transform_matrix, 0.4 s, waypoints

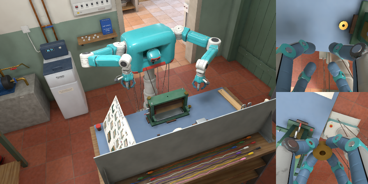R 395 -328 351, -1 -1 -100, -88 48 0, 20, tips 0 -16 123, 17 0 123, 0 18 123, -17 0 123. L 491 196 197, 0 0 -100, 73 -69 0, 31, tips 0 22 123, 22 0 123, 0 -22 123, -22 0 123. Base. Camera 1457 -619 1292, -70 23 -67, 38 92 -8
right matrix: -0.476 -0.879 -0.009 0.395 -0.879 0.477 -0.009 -0.328 0.013 0.004 -1.000 0.351; gripper: 0.020; thumb: 0.000 -0.016 0.123; index: 0.017 0.000 0.123; middle: 0.000 0.018 0.123; ring: -0.017 0.000 0.123
left matrix: 0.687 0.727 0.004 0.491 0.727 -0.687 0.002 0.196 0.005 0.002 -1.000 0.197; gripper: 0.031; thumb: 0.000 0.022 0.123; index: 0.022 0.000 0.123; middle: 0.000 -0.022 0.123; ring: -0.022 0.000 0.123
base: 0.000 0.000 0.000

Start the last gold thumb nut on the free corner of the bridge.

right matrix: -0.477 -0.879 -0.009 0.397 -0.879 0.477 -0.009 -0.329 0.012 0.003 -1.000 0.351; gripper: 0.005; thumb: 0.000 0.002 0.113; index: -0.006 0.000 0.108; middle: 0.000 -0.008 0.108; ring: 0.007 0.000 0.109
left matrix: 0.687 0.726 0.004 0.492 0.726 -0.687 0.002 0.196 0.004 0.002 -1.000 0.197; gripper: 0.032; index: 0.023 0.000 0.123
base: 0.001 0.003 -0.064
